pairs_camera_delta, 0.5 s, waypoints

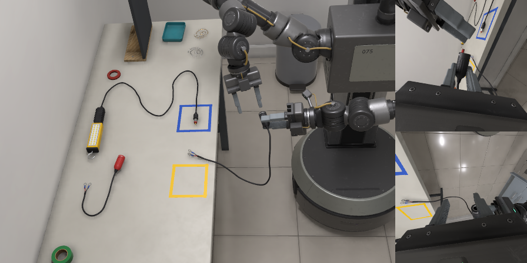R 168 -82 1640, 28 84 46, 96 -29 -6, 57. L 214 -29 1589, -96 9 27, 27 60 75, 24. Camera 1348, -10 -64 -76

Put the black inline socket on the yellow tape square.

R: position x=+39 y=+25 z=-32 rotation rx=-0.4 ry=+0.2 rz=-0.5 | L: position x=+0 y=+0 z=-1 rotation rx=+0.4 ry=+0.2 rz=+0.4 grip=-24
